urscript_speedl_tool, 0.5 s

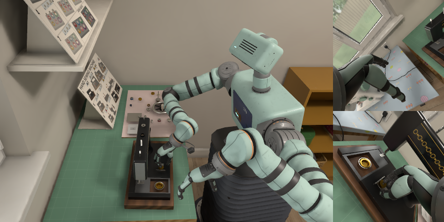R 15 884 814, 0 100 0, -98 1 -21, 19, tips 13 24 105, 20 55 106, 6 55 105. L 107 623 473, 0 100 0, 98 0 18, 81, tips 13 10 103, 18 -89 104, 3 -90 105. Base. Camera 966, 2 59 81, 100 -3 0

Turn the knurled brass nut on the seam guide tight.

speedl(in_tool([0.009, 0.018, 0.001, 0.00, 0.01, -0.96]), a=5) # right
rq_move(255) # right
set_thumb([0.002, 0.024, -0.010]) # right
set_index([-0.003, -0.010, -0.005]) # right
set_middle([-0.001, -0.010, -0.005]) # right
speedl(in_tool([0.000, 0.000, 0.000, 0.00, 0.00, 0.00]), a=5) # left
rq_move(0) # left
set_thumb([0.000, 0.000, 0.000]) # left
set_index([0.000, 0.000, 0.000]) # left
set_middle([0.000, 0.000, 0.000]) # left
set_base([0.000, 0.000, 0.000])
